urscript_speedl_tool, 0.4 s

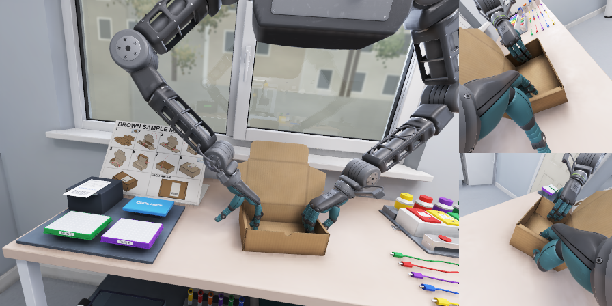R 321 382 548, 0 99 -10, -100 0 -4, 3, tips 20 58 112, 25 76 125, 3 77 131, -15 77 123. L 74 369 540, -9 99 -10, -98 -11 -18, 96, tips 9 30 113, 22 -88 128, 3 -81 126, -12 -93 122. Base. Camera 1230, 2 27 96, 100 -9 0

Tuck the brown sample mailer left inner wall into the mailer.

speedl(in_tool([0.000, 0.000, 0.000, 0.00, 0.00, 0.00]), a=5) # right
rq_move(255) # right
set_thumb([0.000, 0.000, 0.000]) # right
set_index([0.000, 0.000, 0.000]) # right
set_middle([0.000, 0.000, 0.000]) # right
set_ring([0.000, 0.000, 0.000]) # right
speedl(in_tool([-0.006, -0.001, 0.005, 0.15, 0.01, 0.27]), a=5) # left
rq_move(0) # left
set_thumb([0.000, 0.000, 0.000]) # left
set_index([0.000, 0.000, 0.000]) # left
set_middle([0.003, -0.012, -0.004]) # left
set_ring([0.000, 0.000, 0.000]) # left
set_base([0.000, 0.000, 0.000])
